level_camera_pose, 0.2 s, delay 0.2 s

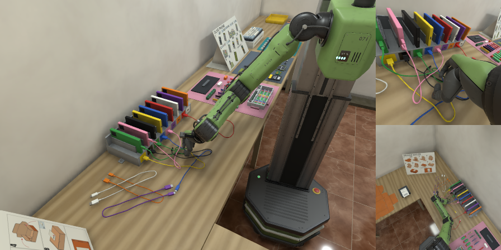R -32 737 733, -28 96 -10, -16 6 98, 11, tips 17 29 106, 18 66 108, 7 44 74, -10 41 66. Base. Camera 789, -2 63 78, 100 2 0
R492684433472596490484506598011t500500500i500500500m500500500r500500500 B500500500

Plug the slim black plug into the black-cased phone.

R491685434472596491487506599011
